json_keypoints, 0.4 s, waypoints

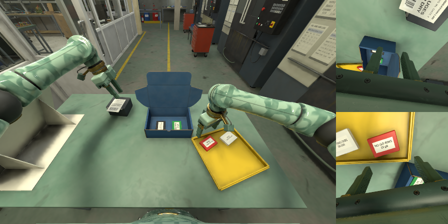R 445 -185 105, 0 0 -100, -49 87 0, 91. L 594 248 213, 0 -32 -95, 100 -1 0, 40. Base. Head 0 46. Camera 138 0 550, 69 0 -72, 0 -100 0
{"right": {"points": [444.2, -185.5, 224.7, 471.9, -233.2, 104.6, 417.7, -136.9, 104.7]}, "left": {"points": [593.8, 286.5, 326.2, 623.5, 247.7, 212.6, 564.0, 248.4, 212.4]}, "base": [0.0, 0.0, 0.000], "head": [-0.001, 0.803]}

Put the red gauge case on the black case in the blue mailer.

{"right": {"points": [440.5, -207.4, 202.7, 470.0, -254.4, 82.8, 410.0, -161.6, 82.7]}, "left": {"points": [594.2, 286.3, 326.0, 623.8, 247.6, 212.4, 564.3, 248.3, 212.2]}, "base": [0.2, 0.8, -0.001], "head": [0.001, 0.803]}
